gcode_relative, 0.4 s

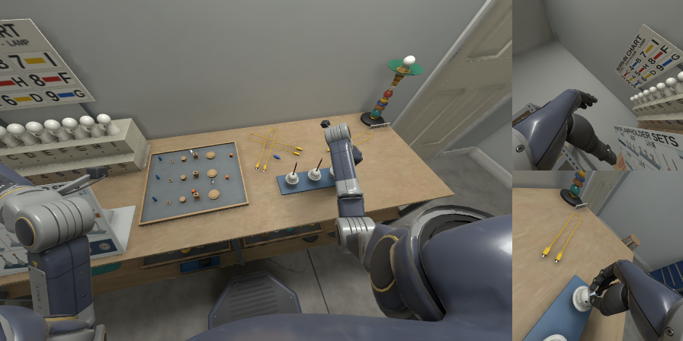R 506 -467 102, -1 0 -100, 11 -99 0, 5, tips 14 35 124, 24 57 125, 6 54 124, -10 42 56, -22 42 50. L 398 458 392, 34 71 -62, -45 -46 -77, 96, tips 15 12 123, 21 -106 124, 4 -106 125, -13 -107 122, -28 -104 102. Base. Head -11 54. Camera 105 -14 711, 58 -12 -81, -20 -98 0

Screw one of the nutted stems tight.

T1 G91 G1 X-1.1 Y0.3 Z0.0 A0.2 B0.0 C48.2 S12.9
T1 M100 (thumb) 1.0 -0.8 0.0
T1 M100 (index) -0.1 2.3 -0.1
T1 M100 (middle) 0.0 4.1 0.9
T1 M100 (ring) 0.2 -1.9 7.3
T1 M100 (little) 0.5 -2.2 5.2
